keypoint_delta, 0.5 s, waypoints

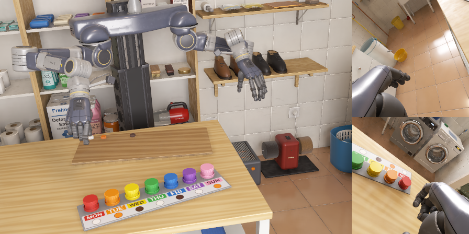R -315 556 1112, 0 100 -1, 9 -1 -100, 30, tips 16 16 107, 16 78 108, 6 44 74, -10 41 66, -21 39 59. L 253 579 1498, 0 100 0, -47 0 89, 96, tips 15 12 123, 21 -106 124, 4 -106 125, -13 -107 122, -28 -104 102. Base. Camera 691, -3 40 91, 100 7 0

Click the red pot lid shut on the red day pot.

R500502501499500507500501498t499500500i499501500m500500499r500500500l500500500 L500500500 B500500500
